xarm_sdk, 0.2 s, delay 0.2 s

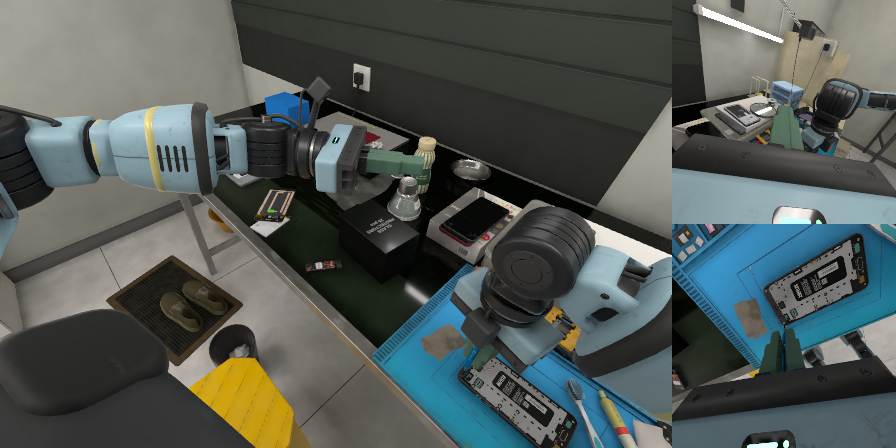R 488 -1 76, 0 1 -100, -48 -87 -1, 7. L 564 161 288, 34 -94 0, -94 -34 0, 0. Base. Camera 201 46 507, 63 41 -66, 55 -84 0
right.set_servo_cartesian([487.6, -1.2, 76.3, -179.6, 0.5, -29.0])
right.set_gripper_position(57)
left.set_servo_cartesian([564.4, 161.0, 287.7, 51.2, -89.7, 58.8])
left.set_gripper_position(0)
base.move(0.0, 0.0, 0.0)

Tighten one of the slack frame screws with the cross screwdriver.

right.set_servo_cartesian([487.3, 1.9, 76.3, -179.3, 0.2, 22.7])
right.set_gripper_position(37)
left.set_servo_cartesian([564.5, 161.0, 287.5, 53.6, -89.6, 56.4])
left.set_gripper_position(3)
base.move(-0.3, -0.2, 0.0)
